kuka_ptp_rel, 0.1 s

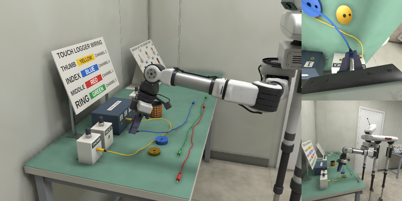R joints -84 99 83 89 -87 -79 -33, 743 384 107, 32 17 -93, -44 90 1, 12. Torso joints 505. Base. Camera 398 1232 563, 29 -89 -35, -95 -31 -1

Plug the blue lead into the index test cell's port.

PTP_REL {A1 0.99, A2 -0.55, A3 0.30, A4 -1.43, A5 -0.88, A6 0.90, A7 4.77}
GRIP(0.0)
